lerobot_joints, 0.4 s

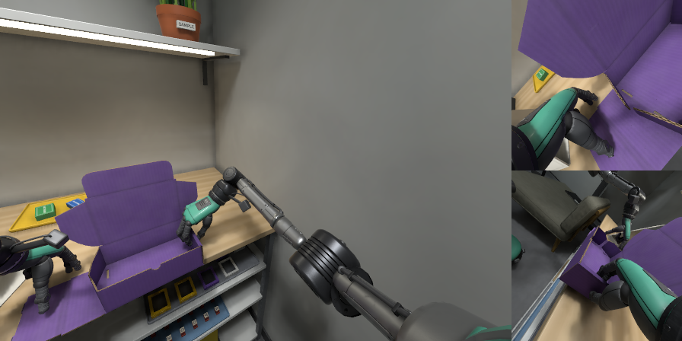R joints 68 14 -31 47 80 -90 -85, 618 -90 48, 6 18 -98, -16 97 17, 9, tips 15 39 124, 24 62 125, 6 63 125, -10 43 57, -21 42 52. L joints 62 44 -52 88 54 -71 27, 606 219 31, -14 -3 -99, -98 14 13, 95, tips 15 7 124, 25 -103 125, 7 -101 125, -10 -40 66, -21 -39 59. Torso joints 226. Base. Head -26 17. Camera 152 -41 490, 81 -42 -42, -43 -90 6
{"right_j1.pos": 67.6, "right_j2.pos": 13.8, "right_j3.pos": -31.0, "right_j4.pos": 46.9, "right_j5.pos": 80.0, "right_j6.pos": -89.9, "right_j7.pos": -84.9, "right_grip.pos": 9, "right_thumb_x.pos": 15.1, "right_thumb_y.pos": 38.6, "right_thumb_z.pos": 123.9, "right_index_x.pos": 23.7, "right_index_y.pos": 61.8, "right_index_z.pos": 124.6, "right_middle_x.pos": 6.0, "right_middle_y.pos": 62.9, "right_middle_z.pos": 124.8, "right_ring_x.pos": -10.1, "right_ring_y.pos": 42.7, "right_ring_z.pos": 57.0, "right_little_x.pos": -21.4, "right_little_y.pos": 41.6, "right_little_z.pos": 51.9, "left_j1.pos": 61.7, "left_j2.pos": 44.5, "left_j3.pos": -52.2, "left_j4.pos": 87.9, "left_j5.pos": 53.7, "left_j6.pos": -70.6, "left_j7.pos": 27.1, "left_grip.pos": 99, "left_thumb_x.pos": 14.7, "left_thumb_y.pos": 7.3, "left_thumb_z.pos": 124.4, "left_index_x.pos": 24.6, "left_index_y.pos": -103.3, "left_index_z.pos": 125.0, "left_middle_x.pos": 6.5, "left_middle_y.pos": -101.2, "left_middle_z.pos": 125.4, "left_ring_x.pos": -9.7, "left_ring_y.pos": -39.8, "left_ring_z.pos": 66.0, "left_little_x.pos": -21.2, "left_little_y.pos": -39.5, "left_little_z.pos": 59.3, "t1.pos": 226.0, "forward.pos": 0.0, "left.pos": 0.0, "turn_left.pos": 0.0, "pan.pos": -26.0, "tilt.pos": 17.1}

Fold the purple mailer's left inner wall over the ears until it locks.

{"right_j1.pos": 71.7, "right_j2.pos": 13.5, "right_j3.pos": -33.2, "right_j4.pos": 49.9, "right_j5.pos": 77.1, "right_j6.pos": -93.5, "right_j7.pos": -79.8, "right_grip.pos": 27, "right_thumb_x.pos": 15.2, "right_thumb_y.pos": 25.4, "right_thumb_z.pos": 123.9, "right_index_x.pos": 23.6, "right_index_y.pos": 71.9, "right_index_z.pos": 124.8, "right_middle_x.pos": 6.0, "right_middle_y.pos": 73.7, "right_middle_z.pos": 124.8, "right_ring_x.pos": -10.1, "right_ring_y.pos": 42.7, "right_ring_z.pos": 59.0, "right_little_x.pos": -21.4, "right_little_y.pos": 40.6, "right_little_z.pos": 54.0, "left_j1.pos": 62.3, "left_j2.pos": 45.6, "left_j3.pos": -51.1, "left_j4.pos": 90.6, "left_j5.pos": 53.9, "left_j6.pos": -72.6, "left_j7.pos": 29.1, "left_grip.pos": 100, "left_thumb_x.pos": 15.5, "left_thumb_y.pos": 10.2, "left_thumb_z.pos": 123.6, "left_index_x.pos": 23.5, "left_index_y.pos": -104.1, "left_index_z.pos": 124.5, "left_middle_x.pos": 6.5, "left_middle_y.pos": -104.2, "left_middle_z.pos": 125.4, "left_ring_x.pos": -9.8, "left_ring_y.pos": -39.7, "left_ring_z.pos": 66.0, "left_little_x.pos": -21.0, "left_little_y.pos": -39.5, "left_little_z.pos": 59.3, "t1.pos": 226.1, "forward.pos": 0.1, "left.pos": 0.1, "turn_left.pos": 0.0, "pan.pos": -26.0, "tilt.pos": 17.1}
